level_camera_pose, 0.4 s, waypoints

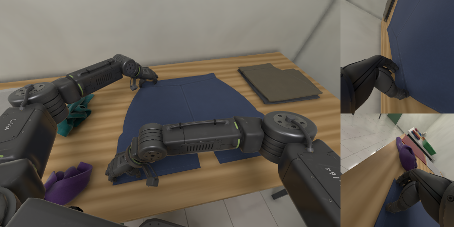R -136 503 162, 0 100 0, -99 0 -12, 58, tips 12 4 105, 18 75 105, 3 74 105, -10 75 102, -23 76 91. L -111 502 607, -16 93 33, -89 1 -46, 58, tips 13 -4 105, 17 -75 105, 3 -75 105, -10 -75 102, -24 -76 91. Base. Head 14 50. Camera 1316, 0 77 64, 100 0 0
R466626290500600500401500488058t500500500i500500500m500500500r500500500l500500500 L472625402484593533411501454058t500500500i500500500m500500500r500500500l500500500 B500500500 E500500

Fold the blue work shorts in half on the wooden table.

R466626290500600500401500488037t500504500i500495500m500495500r500494500l499494500 L472626402483593533411500454048t500496500i500506500m500505500r500506500l501507501 E499500
